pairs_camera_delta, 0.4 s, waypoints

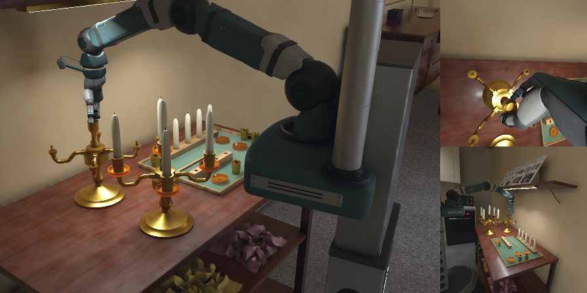R -374 -69 1390, 8 97 -22, -14 23 96, 21, tips 17 22 124, 16 72 125, 7 45 63. Base. Camera 1503, 2 -92 -40

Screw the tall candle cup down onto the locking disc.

position x=+5 y=+2 z=-1 rotation rx=-0.9 ry=+43.6 rz=+18.4 grip=-15 thumb thumb_x=+0 thumb_y=+9 thumb_z=-1 index index_x=+1 index_y=-11 index_z=-2 middle middle_x=+0 middle_y=+0 middle_z=+0 | base forward=+0 left=+0 turn_left=+0.0
